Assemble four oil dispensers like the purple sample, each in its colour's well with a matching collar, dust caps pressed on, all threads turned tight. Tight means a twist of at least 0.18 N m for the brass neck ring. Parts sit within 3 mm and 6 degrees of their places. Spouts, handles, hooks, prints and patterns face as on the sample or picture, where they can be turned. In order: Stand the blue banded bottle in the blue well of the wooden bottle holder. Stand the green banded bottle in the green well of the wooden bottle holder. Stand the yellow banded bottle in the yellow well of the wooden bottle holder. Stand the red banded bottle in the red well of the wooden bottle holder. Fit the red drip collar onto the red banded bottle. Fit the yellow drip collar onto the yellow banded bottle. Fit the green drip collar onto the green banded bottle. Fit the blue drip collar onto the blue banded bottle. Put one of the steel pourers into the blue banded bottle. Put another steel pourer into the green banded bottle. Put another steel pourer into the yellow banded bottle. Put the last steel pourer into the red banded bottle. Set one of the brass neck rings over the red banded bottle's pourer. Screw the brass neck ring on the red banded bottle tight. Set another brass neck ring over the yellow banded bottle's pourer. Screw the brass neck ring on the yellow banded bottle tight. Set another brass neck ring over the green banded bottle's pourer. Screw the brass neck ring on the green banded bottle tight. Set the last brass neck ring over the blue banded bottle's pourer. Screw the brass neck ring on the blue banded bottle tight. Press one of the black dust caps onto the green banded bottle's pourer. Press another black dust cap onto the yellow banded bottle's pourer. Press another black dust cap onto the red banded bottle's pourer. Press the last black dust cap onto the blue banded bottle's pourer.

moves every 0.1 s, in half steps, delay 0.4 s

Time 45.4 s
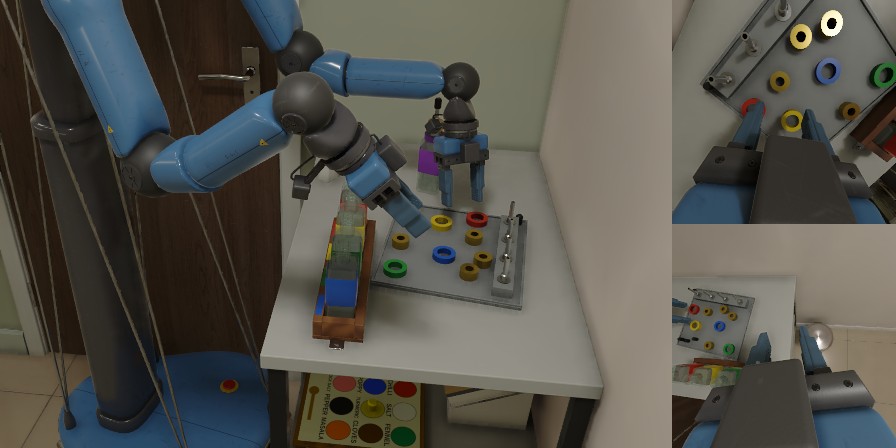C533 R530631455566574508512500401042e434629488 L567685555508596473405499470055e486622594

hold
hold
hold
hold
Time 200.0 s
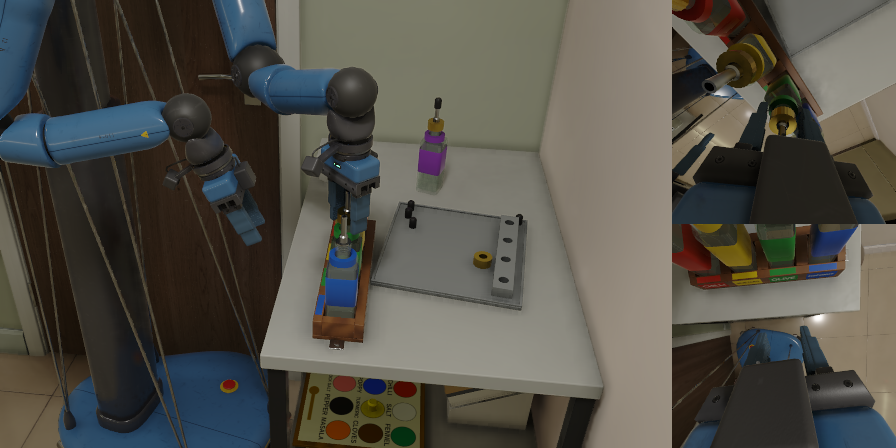C533 R469672507543591500500500400045e364625504 L507664503500600500569500427045e466623569

L500500500500440500500
L500500500500486500500
L500500500500542500500
L498500500500586500500
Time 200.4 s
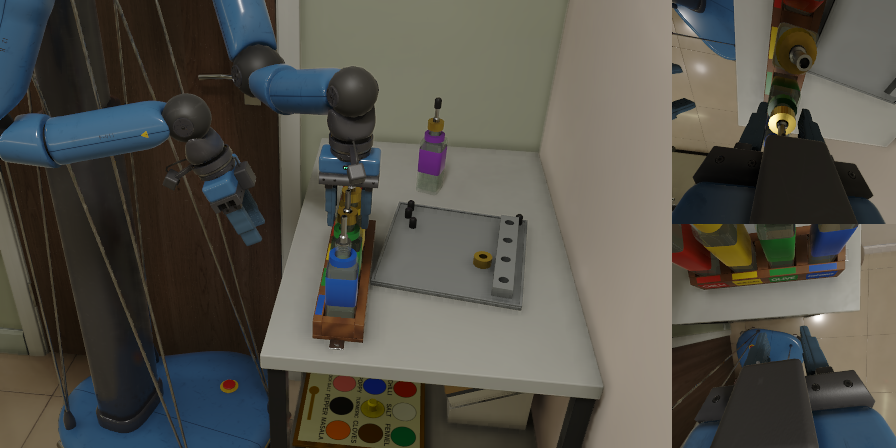C533 R469672507543591500500500400045e364625504 L507664503500600500600500500045e466623569

L498500500500602500500
L500500500500606500500
L500500500500606500500
L500500500500606500500
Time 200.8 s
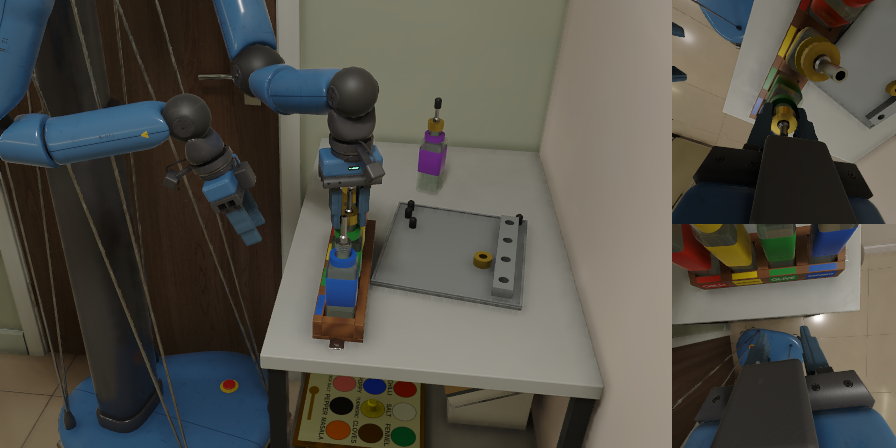C533 R469672507543591500500500400045e364625504 L508664503500600500599500512033e466623568

L500500500500606500500
L500500500500606500500
L500500500500604500500
L500500500502604500500
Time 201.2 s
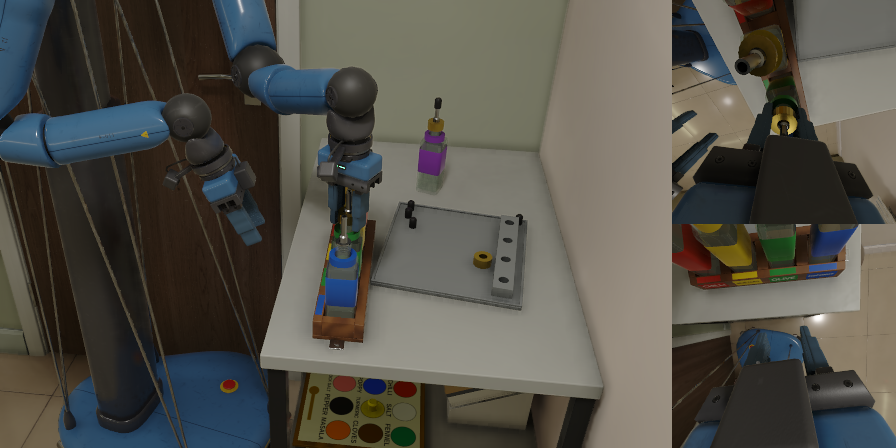C533 R469672507543591500500500400045e364625504 L507664503501600500578500437033e466623569

L500500500502606500500
L500500502500606500500
L500500502500606500500
L500500500500606498500
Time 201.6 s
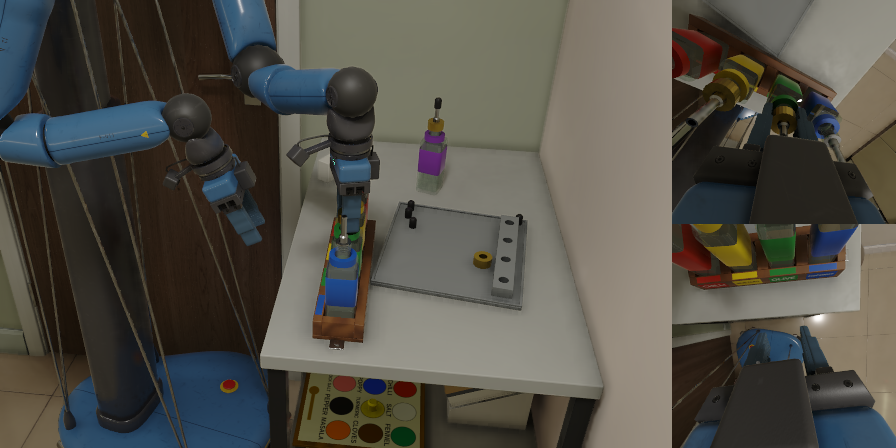C533 R469672507543591500500500400045e364625504 L507664503500600499508499400033e466623569

L500500500500606498500
L500500502500606498500
L500500500500606498500
L502500500502604498500
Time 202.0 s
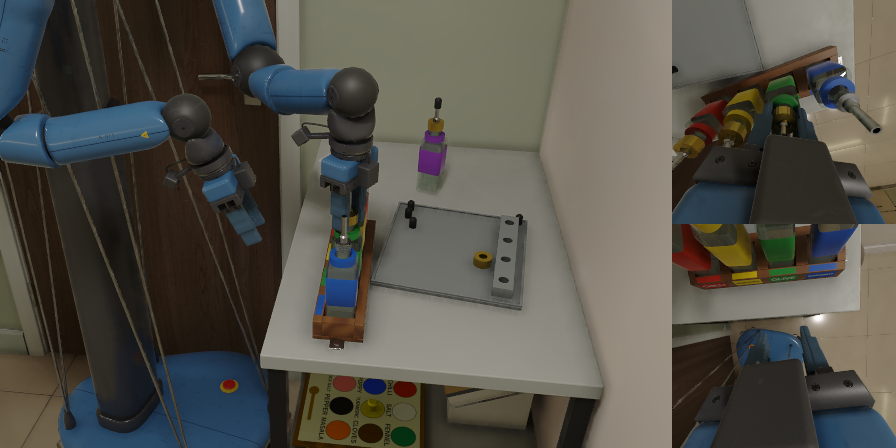C533 R469672507543591500500500400045e364625504 L507664503500600499433499426033e466623569

L502500500500604498500
L502500500500606500500
L502500500500606500500
L500500500500606498500
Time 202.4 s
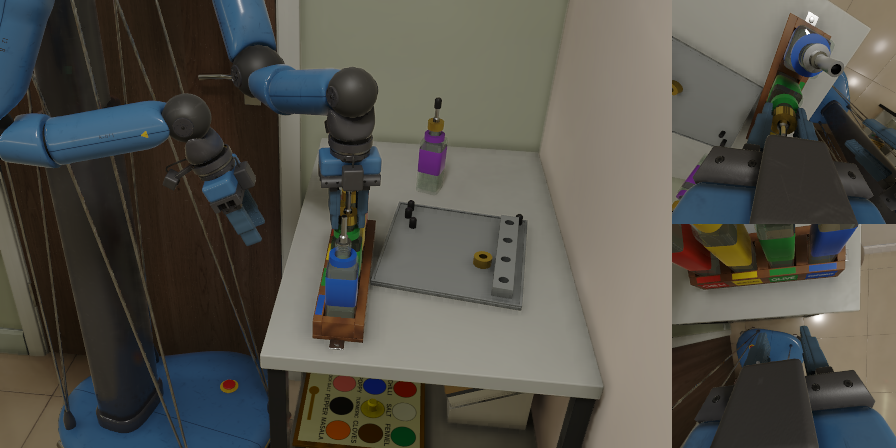C533 R469672507543591500500500400045e364625504 L507664503500600499400500498033e466623569

L500500500498606498500
L500500500498606500500
L502500500500606500500
L500500500500606500500
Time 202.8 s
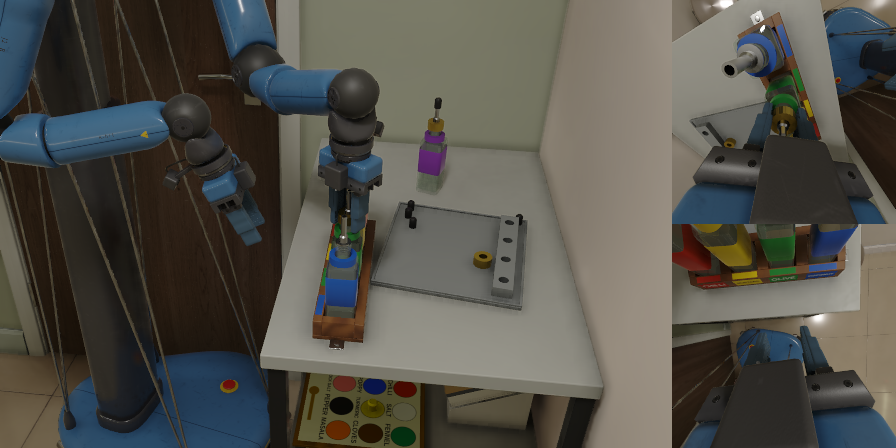C533 R469672507543591500500500400045e364625504 L507664503499600500430499571033e466623568

L500500500498606500500
L500500500498598500512
L500500500500560500500
hold
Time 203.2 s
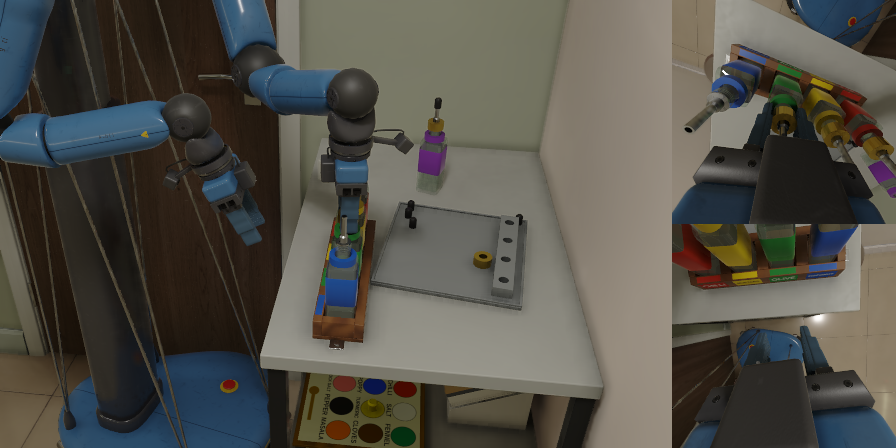C533 R469672507543591500500500400045e364625504 L507664503500600500503500600033e466623568

hold
L500500500498500500500
hold
hold
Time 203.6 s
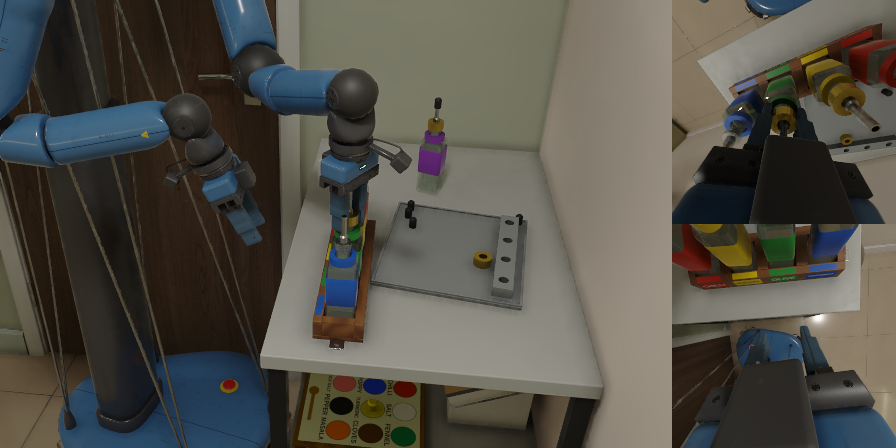C533 R469672507543591500500500400045e364625504 L507664503500600501564500577037e466623569

hold
L500498500500454500500
L500498500500410500500
L500498500500396500500
